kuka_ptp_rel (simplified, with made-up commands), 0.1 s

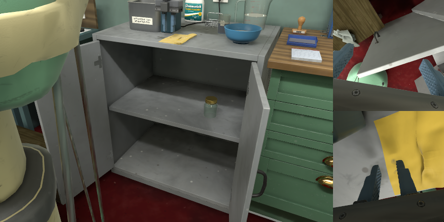R joints 53 63 -69 81 75 -75 65, 782 -604 888, 0 0 -100, -74 -67 0, 27. L joints 55 7 -57 69 47 -98 48, 884 -83 938, 0 0 -100, 0 -100 0, 110. Torso joints 849. Camera -367 -189 1158, 82 -29 -49, -33 -94 0

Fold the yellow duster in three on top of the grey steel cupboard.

R: PTP_REL {A1 0.66, A2 -0.22, A3 -1.29, A4 -0.58, A5 0.35, A6 0.70, A7 -0.09}
